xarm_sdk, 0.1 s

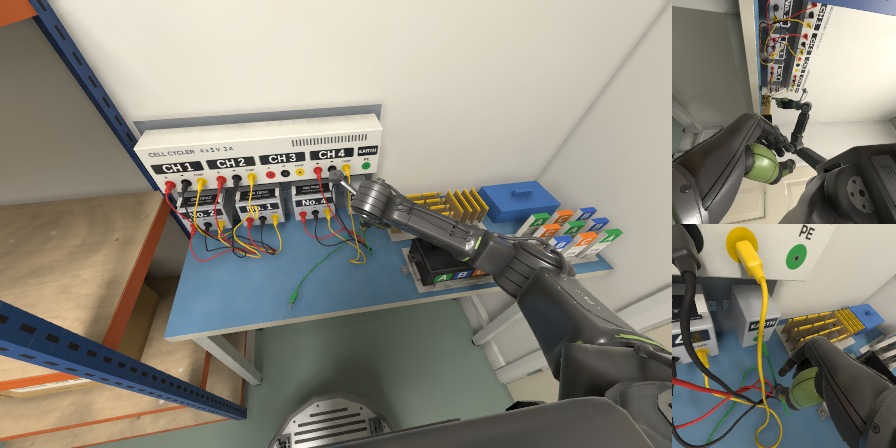R 532 -161 85, 10 20 -98, 65 -75 -8, 4, tips 14 34 124, 16 61 126, 6 43 72, -10 41 65, -22 40 59. L 71 213 47, -6 -75 66, -96 22 15, 10, tips 15 -34 125, 21 -59 126, 4 -59 126, -13 -60 122, -28 -62 109. Base. Head -9 49. Camera 98 -11 611, 65 -10 -75, -15 -99 0
right.set_servo_cartesian([532.3, -161.0, 85.0, -175.1, -11.8, 39.9])
right.set_gripper_position(33)
right.move_thumb(14.4, 33.6, 123.9)
right.move_index(16.0, 61.1, 125.7)
right.move_middle(6.1, 43.5, 72.0)
right.move_ring(-10.0, 41.3, 64.7)
right.move_little(-21.5, 39.6, 59.0)
left.set_servo_cartesian([70.5, 212.6, 47.4, 13.0, -47.0, 67.8])
left.set_gripper_position(88)
left.move_thumb(15.1, -34.1, 124.6)
left.move_index(21.0, -58.9, 125.6)
left.move_middle(4.1, -59.3, 125.6)
left.move_ring(-12.5, -60.3, 121.8)
left.move_little(-27.6, -61.8, 109.4)
base.move(0.0, 0.0, 0.0)
head.move(-8.5, 48.6)

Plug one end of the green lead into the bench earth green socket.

right.set_servo_cartesian([526.7, -150.0, 72.2, -185.5, -6.3, 60.6])
right.set_gripper_position(34)
right.move_thumb(14.5, 33.3, 124.0)
right.move_index(15.9, 60.9, 125.7)
right.move_middle(6.6, 43.5, 73.3)
right.move_ring(-10.0, 40.3, 65.1)
right.move_little(-21.5, 38.6, 59.8)
left.set_servo_cartesian([70.6, 212.5, 47.4, 12.9, -47.1, 67.9])
left.set_gripper_position(87)
left.move_thumb(15.2, -34.2, 124.6)
left.move_middle(4.1, -59.3, 125.7)
left.move_ring(-12.5, -60.2, 121.9)
left.move_little(-27.5, -61.4, 109.4)
base.move(0.1, 0.1, 0.0)
